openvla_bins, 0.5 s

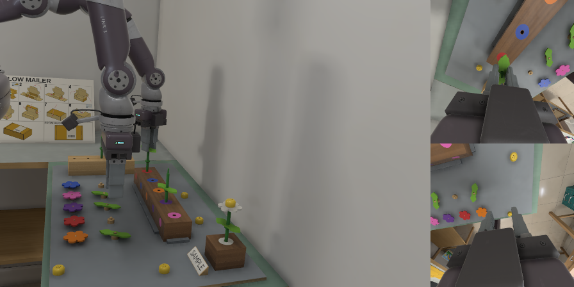R -208 90 819, -10 96 24, 35 26 -90, 40. L -216 10 1290, -10 96 25, -69 11 -72, 18. Base. Camera 491, 10 -96 -25

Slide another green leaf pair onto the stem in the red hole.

128 128 128 128 128 128 110 127 137 130 128 128 128 0 128 128 128
